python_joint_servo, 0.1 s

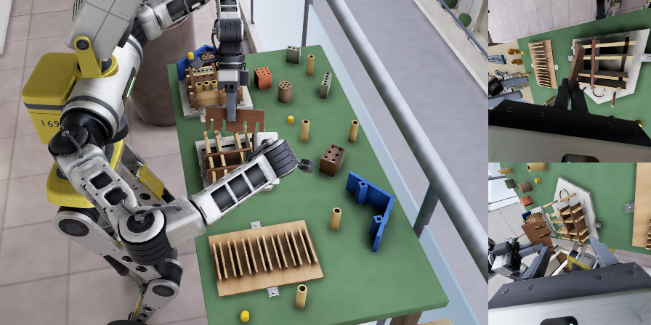R joints 99 50 -92 93 -43 79 29, 423 -123 209, -27 64 -72, 10 -72 -69, 76. L joints 103 43 -88 123 -74 63 78, 352 25 204, 5 -52 -85, 5 85 -52, 8. Torso joints 391. Base. Camera 487 -951 1112, -7 67 -74, 100 9 -2
right.servo_j([1.719, 0.873, -1.601, 1.618, -0.743, 1.383, 0.501])
right.gripper.move(0.076)
left.servo_j([1.796, 0.758, -1.533, 2.148, -1.284, 1.094, 1.355])
left.gripper.move(0.008)
torso.move(0.391)
base.move(0.000, 0.000, 0.000)

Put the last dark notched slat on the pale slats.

right.servo_j([1.803, 0.969, -1.649, 1.683, -0.931, 1.498, 0.518])
left.servo_j([1.797, 0.758, -1.533, 2.147, -1.282, 1.094, 1.354])
left.gripper.move(0.000)
